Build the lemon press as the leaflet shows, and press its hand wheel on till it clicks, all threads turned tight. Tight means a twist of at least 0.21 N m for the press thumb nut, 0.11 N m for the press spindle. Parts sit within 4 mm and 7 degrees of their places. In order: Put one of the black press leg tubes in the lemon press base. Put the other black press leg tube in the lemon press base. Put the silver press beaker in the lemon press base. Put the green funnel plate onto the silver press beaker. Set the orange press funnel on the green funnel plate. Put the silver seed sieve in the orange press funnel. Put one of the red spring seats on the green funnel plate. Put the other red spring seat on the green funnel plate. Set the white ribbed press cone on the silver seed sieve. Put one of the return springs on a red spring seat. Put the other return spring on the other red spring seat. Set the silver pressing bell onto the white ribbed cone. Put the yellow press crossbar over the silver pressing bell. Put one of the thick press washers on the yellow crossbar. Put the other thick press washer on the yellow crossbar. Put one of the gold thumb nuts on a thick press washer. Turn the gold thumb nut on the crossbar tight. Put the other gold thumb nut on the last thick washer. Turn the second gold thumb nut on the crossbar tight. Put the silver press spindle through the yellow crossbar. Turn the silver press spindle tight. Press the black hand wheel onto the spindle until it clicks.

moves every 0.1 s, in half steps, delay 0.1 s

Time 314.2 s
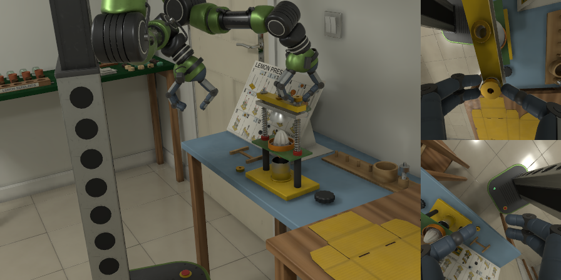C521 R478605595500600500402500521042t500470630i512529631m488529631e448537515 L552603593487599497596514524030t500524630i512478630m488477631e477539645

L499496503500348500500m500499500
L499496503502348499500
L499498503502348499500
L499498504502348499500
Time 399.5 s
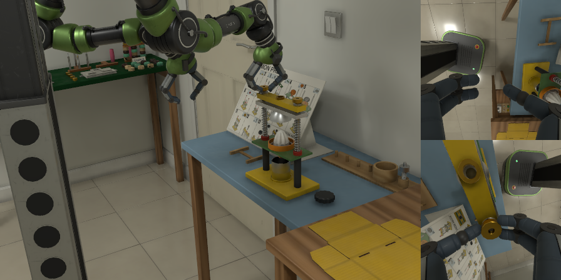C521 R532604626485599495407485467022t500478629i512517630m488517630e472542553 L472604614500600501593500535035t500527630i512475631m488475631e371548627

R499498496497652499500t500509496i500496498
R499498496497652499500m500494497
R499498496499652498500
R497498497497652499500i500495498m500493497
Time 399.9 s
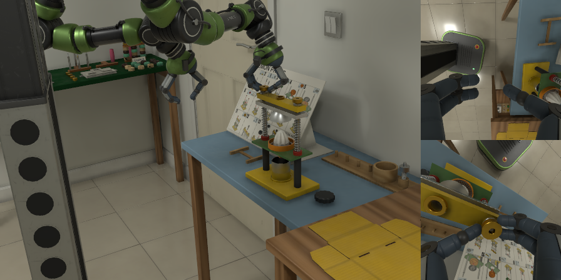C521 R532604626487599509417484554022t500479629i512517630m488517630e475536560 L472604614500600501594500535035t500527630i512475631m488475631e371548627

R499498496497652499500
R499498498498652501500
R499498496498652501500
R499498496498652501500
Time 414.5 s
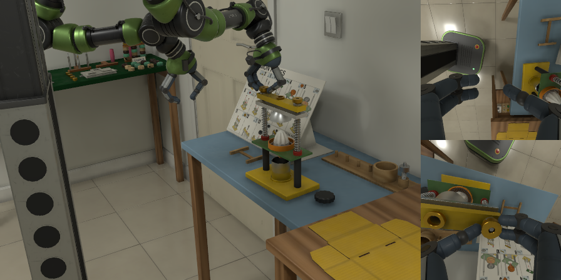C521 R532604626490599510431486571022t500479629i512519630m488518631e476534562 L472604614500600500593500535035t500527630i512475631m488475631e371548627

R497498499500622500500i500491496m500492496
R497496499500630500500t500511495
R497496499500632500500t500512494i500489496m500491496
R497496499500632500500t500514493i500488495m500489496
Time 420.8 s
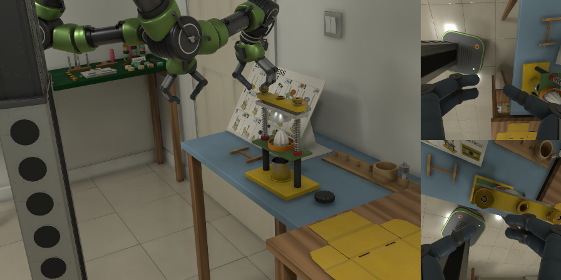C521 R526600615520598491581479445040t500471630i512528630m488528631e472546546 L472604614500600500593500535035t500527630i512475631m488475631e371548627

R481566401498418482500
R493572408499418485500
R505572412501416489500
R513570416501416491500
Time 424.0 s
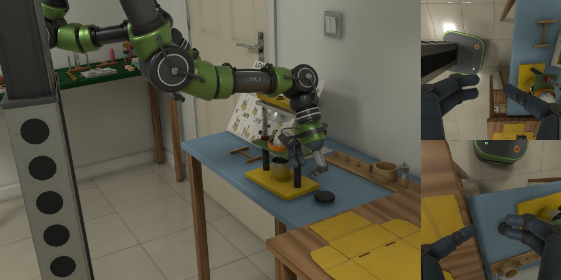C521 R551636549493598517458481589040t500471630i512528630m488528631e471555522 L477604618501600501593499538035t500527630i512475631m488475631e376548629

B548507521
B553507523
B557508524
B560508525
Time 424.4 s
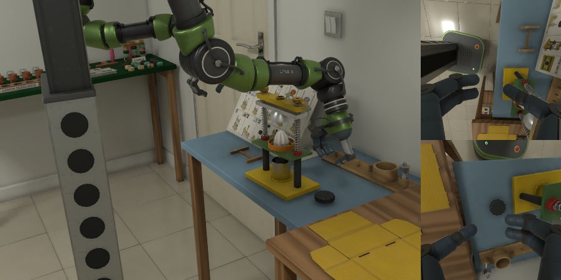C521 R572637566491598517453481586040t500471630i512528630m488528631e491555534 L494604630500600501590500543035t500527630i512475631m488475631e390548634

B561509526
B560508526
B558508526
B556508524
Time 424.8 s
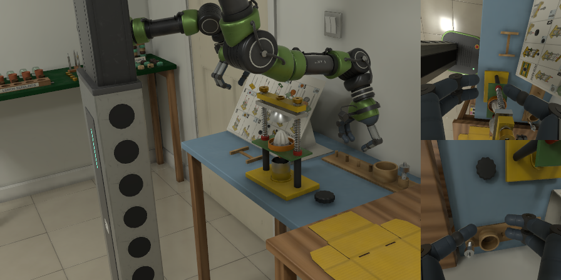C521 R595637588490598516447481583040t500471630i512528630m488528631e517555550 L512604646500600501587500550035t500527630i512475631m488475631e408548642

B551508522
B545506519
B538505516
B531504513
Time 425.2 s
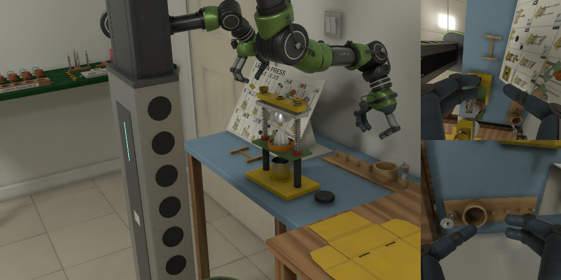C521 R611637606489598515442481579040t500471630i512528630m488528631e537555565 L525604659500600500584500555035t500527630i512475631m488475631e423548650

B522503510
B512501506
hold
hold
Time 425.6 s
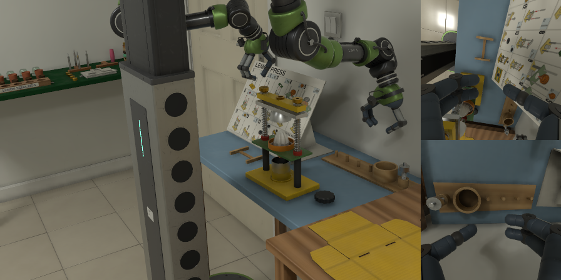C521 R619637616488598515440481578040t500471630i512528630m488528631e546555572 L531604667500600500582500557035t500527630i512475631m488475631e429548655

hold
hold
hold
hold
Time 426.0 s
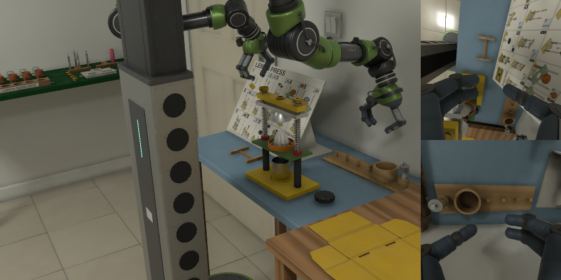C521 R618637615489598515440481578040t500471630i512528630m488528631e546555572 L530604666500600501582500557035t500527630i512475631m488475631e429548654

hold
hold
hold
R501502485500486500500
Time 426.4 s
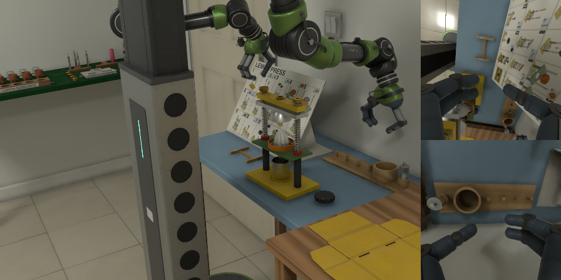C521 R619637615488598515440481578040t500471630i512528630m488528631e547555572 L531604666500600501582500557035t500527630i512475631m488475631e430548654

R510508474500472500500
R519514456500454500500
R524518444500442500500
R527520434500432500500
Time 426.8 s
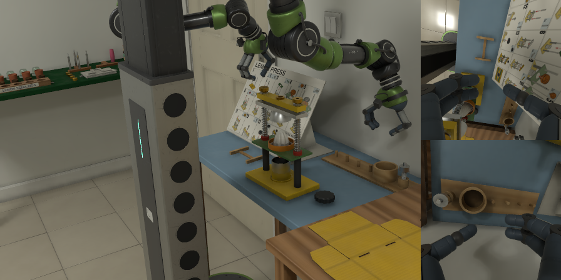C521 R620638611486598513428481567040t500471630i512528630m488528631e546556571 L530604666500600501582500557035t500527630i512475631m488475631e430548654

R528520432502428499500
R528520430502426499500
R528520430502428499500
R528518432499428498500
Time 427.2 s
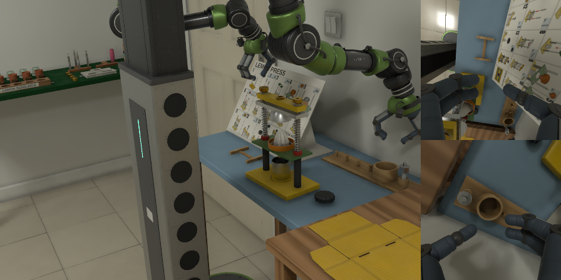C521 R625642600481598507408480534040t500471630i512528630m488528631e545556567 L531604666500600501582500557035t500527630i512475631m488475631e430548654

R529516434499432498500
R522526451499448498500
R513536468499466498500
R503534484
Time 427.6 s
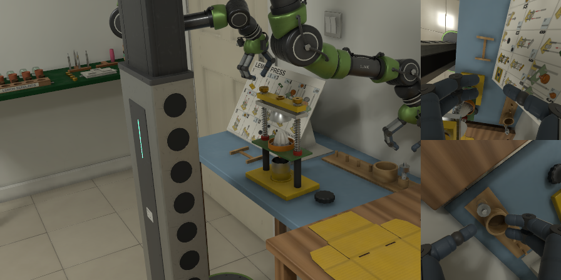C521 R629645591480598500402480501040t500471630i512528630m488528631e546556565 L531604666500600501582500557035t500527630i512475631m488475631e430548654

hold
R497508499500498500500
hold
hold
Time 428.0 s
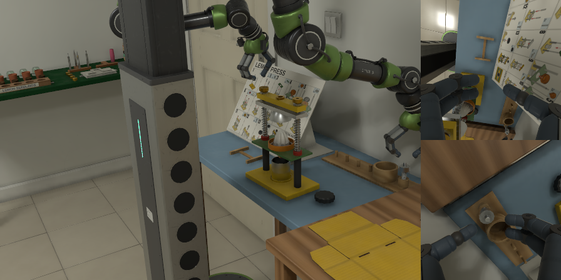C521 R630649589480598499402480496040t500471630i512528630m488528631e548556565 L531604666500600501582500557035t500527630i512475631m488475631e430548654

hold
R499516498
R500534500
R500550500
R500554500
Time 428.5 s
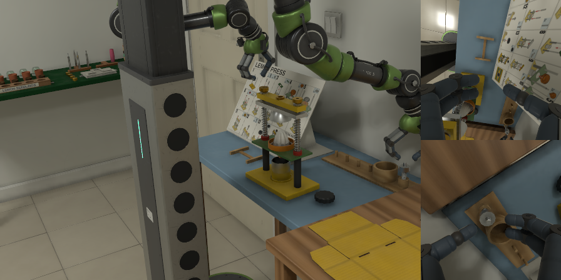C521 R630652589480598499402480496040t500471630i512528630m488528631e550555565 L531604666500600501582500557035t500527630i512475631m488475631e430548654

R498550501
R500540500
R498526501
hold
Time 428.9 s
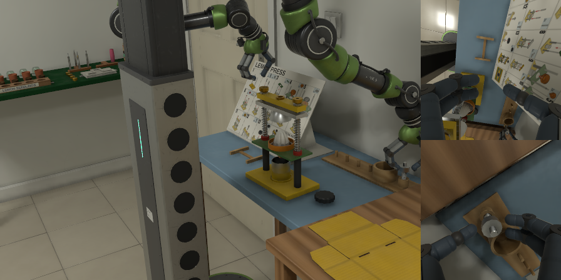C521 R630660590480598499402480496040t500471630i512528630m488528631e556553567 L531604666500600501582500557035t500527630i512475631m488475631e430548654

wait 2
R499498498
hold
Rt500509500i500492500m500491500
Rt500512500i500488500m500488500
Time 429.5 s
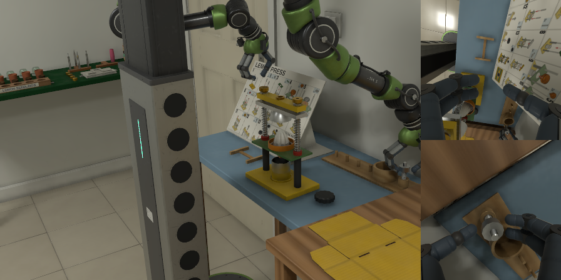C521 R630661590480598499402480496040t500471630i512528630m488528631e557553567 L531604666500600501582500557035t500527630i512475631m488475631e430548654

Rt500512500i500488500m500487500
Rt500502499i500499500m500498499
Rt500503497i500499499m500498498
Rt500507494i500497497m500496496
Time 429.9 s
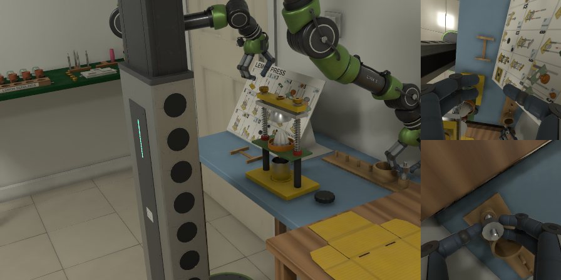C521 R630661590480598499402480496024t500479630i512520631m488520632e557553567 L531604666500600501582500557035t500527630i512475631m488475631e430548654

Rt500508495i500495497m500495497
Rt500508496i500494497m500493497
R498492501
R498484501t500507497
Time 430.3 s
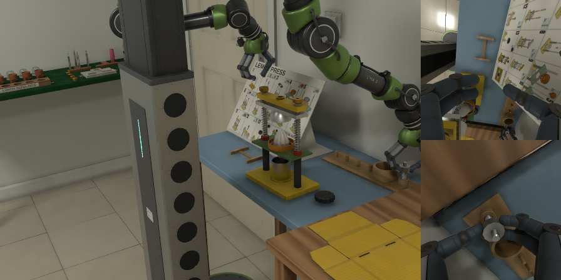C521 R630662590480598499402480496022t500481628i512520630m488519630e557553567 L531604666500600501582500557035t500527630i512475631m488475631e430548654

R498472501
R497456499
R497444499
R497438499
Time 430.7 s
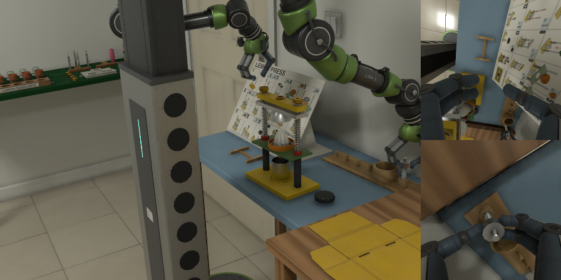C521 R630657590480598499402480496022t500481628i512520630m488519630e554554567 L531604666500600501582500557035t500527630i512475631m488475631e430548654

R497448499
R498466501
hold
hold
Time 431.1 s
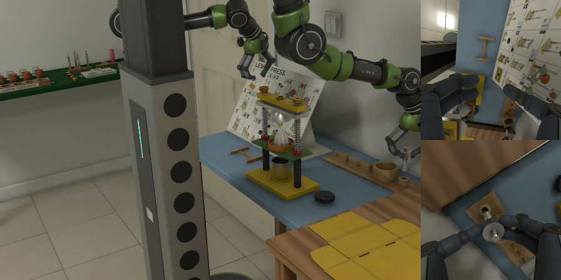C521 R630650590480598499402480496022t500481628i512520630m488519630e549556565 L530604666500600501582500557035t500527630i512475631m488475631e430548654

hold
hold
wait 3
R498498501
hold
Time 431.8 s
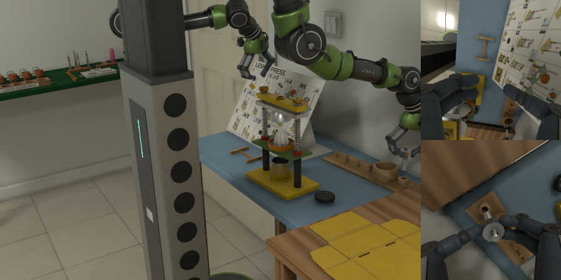C521 R630649590480598499402480496022t500481628i512520630m488519630e549556565 L531604666500600501582500557035t500527630i512475631m488475631e430548654

hold
R494490506500498500500
R485482513500494500500
R473466528500488500500
R462450540500484500500
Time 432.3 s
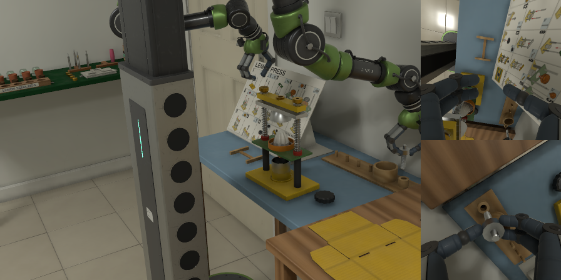C521 R629648591480598499402480494022t500481628i512520630m488519630e548556565 L531604666500600501582500557035t500527630i512475631m488475631e430548654

R455432555500478500500
R450420567500474500500
R448412574502472499500
R447410576502472499500
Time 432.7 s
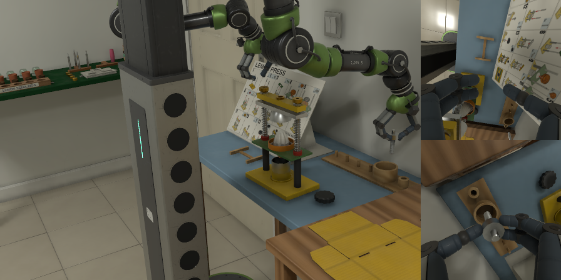C521 R622638600481598496403480483022t500481628i512520630m488519630e541558564 L531604666500600501582500557035t500527630i512475631m488475631e430548654

R451412575500472500500
R453418568501474502500
R462430557501478502500
R469446541501482502500
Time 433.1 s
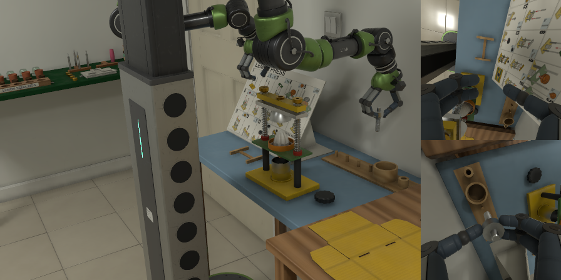C521 R614624612482598493407481468022t500481628i512520630m488519630e536558564 L531604666500600501582500557035t500527630i512475631m488475631e430548654

R481468525
hold
hold
hold
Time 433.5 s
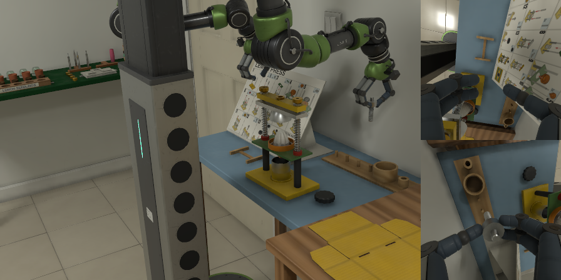C521 R612619616482598492409480462022t500481628i512520630m488519630e535558564 L531604666500600501582500557035t500527630i512475631m488475631e430548654

hold
B498499500
B492496500
R497496497 B484491500
B475486500
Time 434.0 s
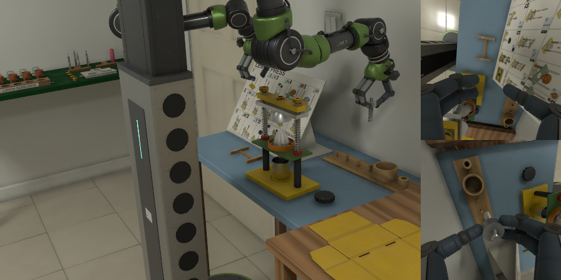C521 R611619615481598492410480462022t500481628i512520630m488519630e534558563 L530605665500600500582500557035t500527630i512475631m488475631e429548653

B467481500
B459477500
B453473500
B447470500
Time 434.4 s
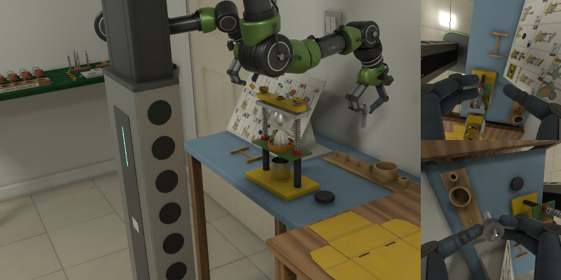C521 R603619603482598492410480462022t500481628i512520630m488519630e526558550 L522604653500600500582500557035t500527630i512475631m488475631e420548641

B443468500
B441467500
B439465500
B438465499
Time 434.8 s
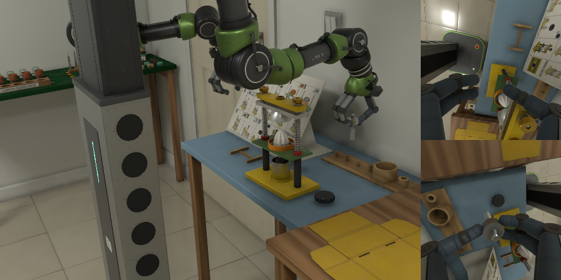C521 R586619577482598492409480462022t500481628i512520630m488519630e511558528 L505604627500600501582500557035t500527630i512475631m488475631e406548618

B439465499
B441467500
B444468500
R501500502t500507498i500494497 L501500502 B448471500
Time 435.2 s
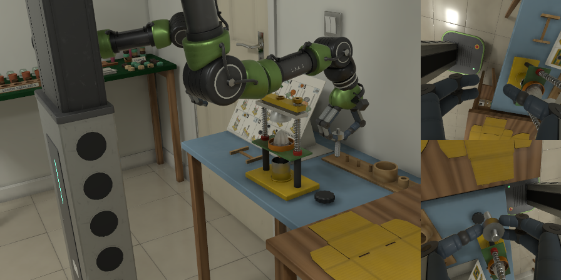C521 R570619552482598493409480462022t500481628i512520630m488519630e495558503 L489604602500600501582500557035t500527630i512475631m488475631e390548593

B454474500
B461478500
B469482500
B476486500
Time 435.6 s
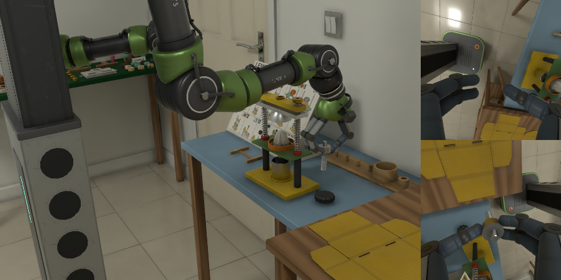C521 R558618533482598493409481462022t500480629i512519629m488519630e483558484 L477604584500600501582499557035t500527630i512475631m488475631e378548574

B484491500
hold
hold
hold
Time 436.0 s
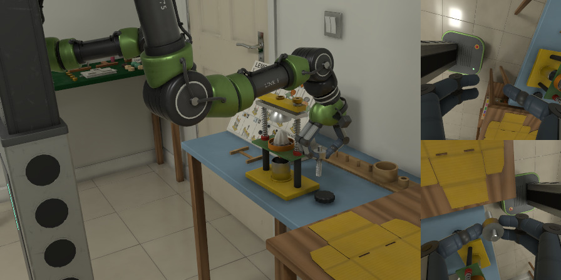C521 R555618528482598493409481462022t500480629i512519629m488519630e478558477 L474604578500600501582499557035t500527630i512475631m488475631e373548567

hold
hold
hold
hold
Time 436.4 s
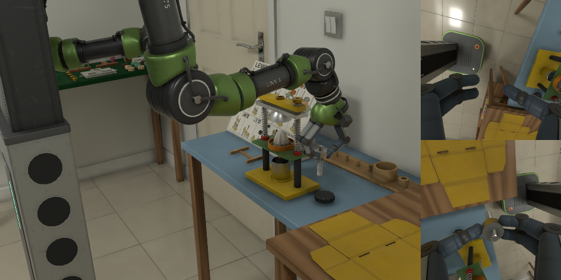C521 R555619529482598492409480463022t500480629i512519629m488519630e479558477 L475604580500600500582500557035t500527630i512475631m488475631e374548567

hold
hold
hold
hold
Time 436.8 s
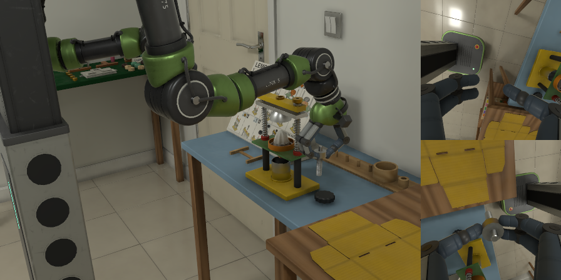C521 R555619529482598493409480462022t500480629i512519629m488519630e478558477 L474604579500600501582500557035t500527630i512475631m488475631e373548567

hold
hold
R496494506
R492490515500498500500
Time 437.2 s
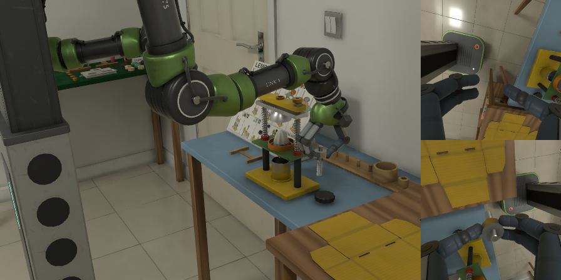C521 R555619529482598492409480463022t500480629i512519629m488519630e478558477 L474604579500600501582500557035t500527630i512475631m488475631e373548567

R488482535500494500500
R484474554501492502500
R477462579501488502500
R471452598499486503500
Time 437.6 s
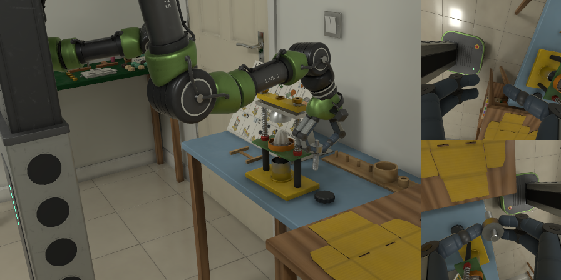C521 R554617533482598492410480460022t500480629i512519629m488519630e479558478 L474604579500600501582500557035t500527630i512475631m488475631e374548567

R465444612499484503500
R463442619499484503500
R464440621501482502500t500508496i500495499
R464440623501482502500
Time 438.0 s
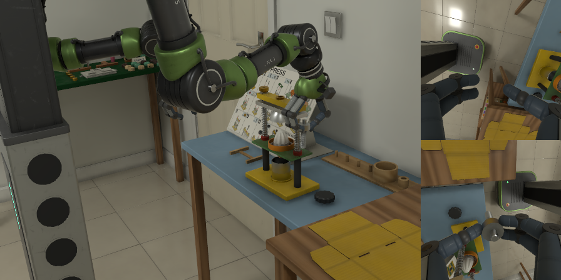C521 R548608552481598489415478452022t500480629i512519629m488519630e484556486 L474604579500600501582500557035t500527630i512475631m488475631e374548567

R464440623501482502500
R464440623501484502500
R467440624500484500500
R471440625502484499500
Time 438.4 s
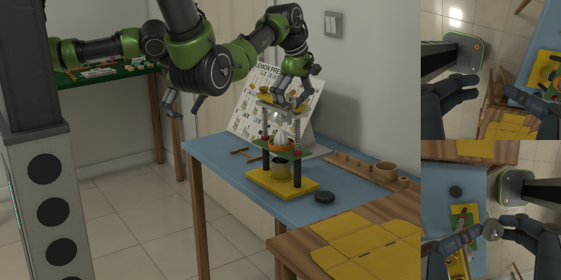C521 R543599572482597487420478444022t500480629i512520630m488519630e489552498 L474604579500600501582500557035t500527630i512475631m488475631e373548567

R477442625502486499500
R486444626502486499500
R498446625503488497500
R507454618503488497500
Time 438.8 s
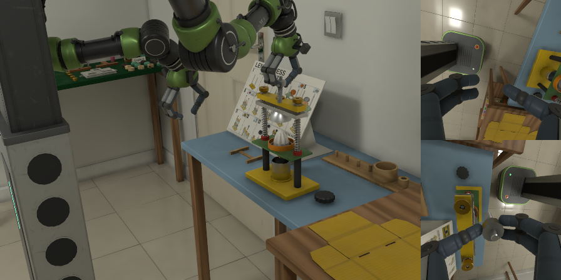C521 R540591590483598486424478439022t500480629i512520630m488519630e493545513 L474604579500600501582500557035t500527630i512475631m488475631e373548567

R511476591503492497500
R508500563504494499500
R506510532
hold
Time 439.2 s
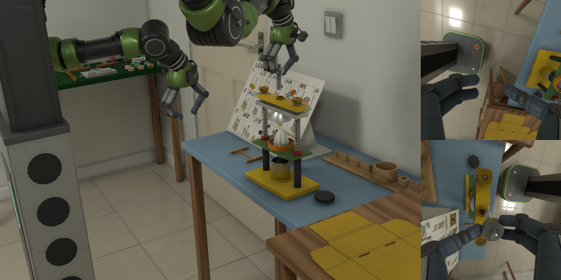C521 R541587608485598486428479434022t500480629i512519630m488519630e497534526 L474604579500600500582500557035t500527630i512475631m488475631e373548567

hold
hold
hold
hold
Ri500495497m500495498
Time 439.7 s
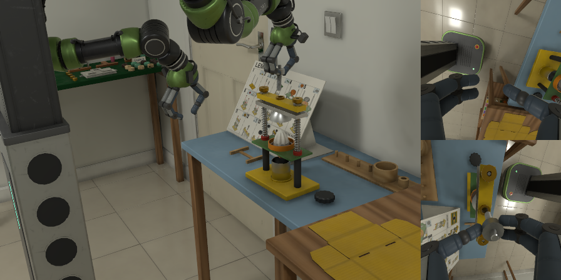C521 R542588609485598487428480434022t500480629i512520630m488519630e498533528 L474604579500600501582500557035t500527630i512475631m488475631e373548567

R499498496
hold
R500498494
hold
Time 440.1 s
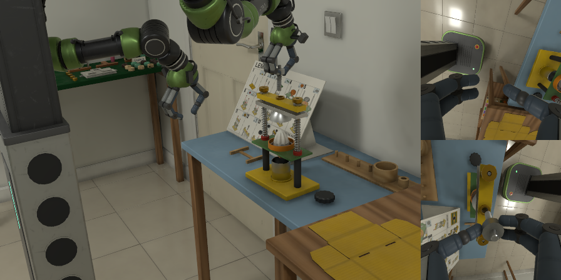C521 R542588609485598487428480434022t500480629i512519629m488519630e498533528 L474604579500600500582500557035t500527630i512475631m488475631e373548567

hold
hold
hold
R499502498503500495500
R500506500506500492500
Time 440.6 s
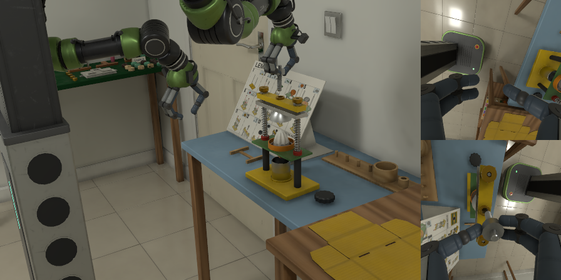C521 R542588609485598487428480434022t500480629i512519629m488519630e498533527 L474604579500600500582500557035t500527630i512475631m488475631e373548567

R500516500506500492500
R499522498
R499520496
R499512496
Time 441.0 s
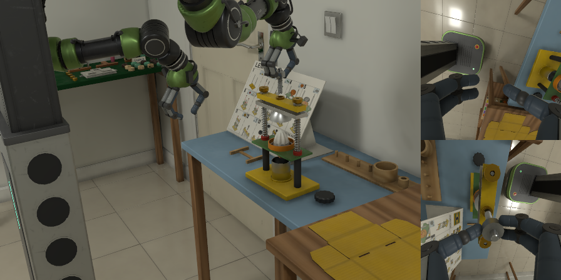C521 R542591609489599489427485433022t500480629i512519629m488519630e497535526 L474604579500600501582500557035t500527630i512475631m488475631e373548567

hold
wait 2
R499498496
R499502496
R499508496
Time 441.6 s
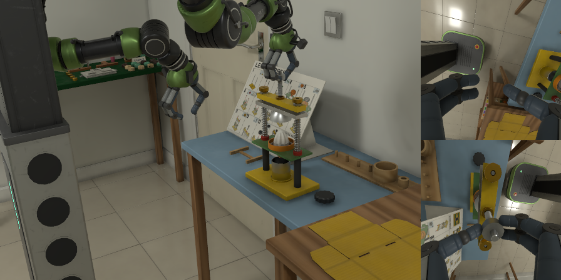C521 R542592609489599490427485433022t500480629i512519629m488519630e496535526 L474604579500600500582500557035t500527630i512475631m488475631e373548567

hold
R499504498
Rt500508495i500495499m500495499
R499496496
hold
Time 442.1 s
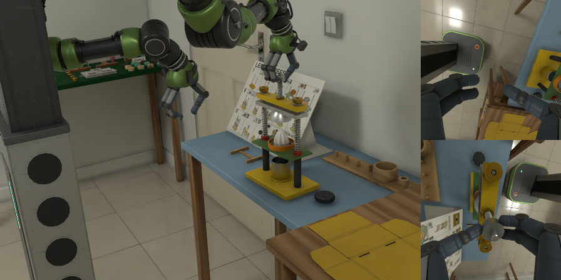C521 R542593609489599490427485433022t500481629i512520629m488519630e496535526 L474604579500600500582500557035t500527630i512475631m488475631e373548567

hold
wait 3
R499498496502522499500
R499498496502548499500
R499498496500582500500
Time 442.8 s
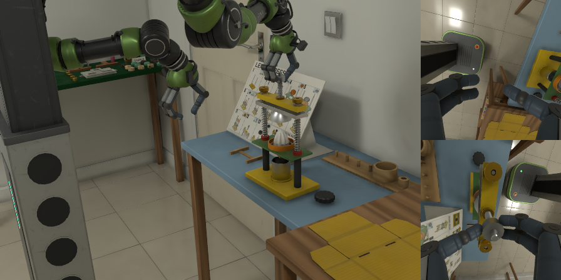C521 R542593609489599490426485435022t500481629i512519630m488519631e496535526 L474604579500600500582500557035t500527630i512475631m488475631e373548567

R499498496500606500500
R501498496499622498500
R501498496499630498500
R499498496499634498500
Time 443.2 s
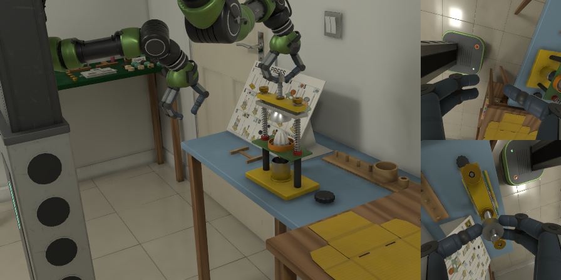C521 R542593609484599497403484479022t500480629i512519630m488519631e496533529 L474604579500600501582500557035t500527630i512475631m488475631e373548567

R499498496499634498500
R499498496499634498500
R499498496499634498500
R499498496499634498500
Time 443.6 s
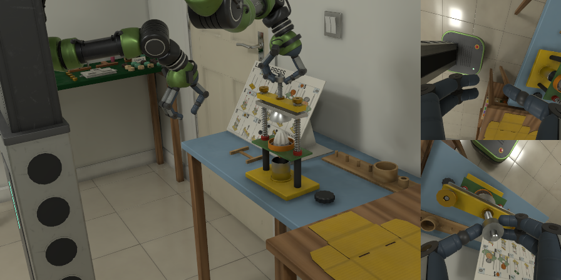C521 R542593609486599508415484550022t500480629i512519630m488519631e499525535 L474604579500600501582500557035t500527630i512475631m488475631e373548567

R499498496497630499500
R498498494498614501500
R498498494498594501500
R499498496500560500500
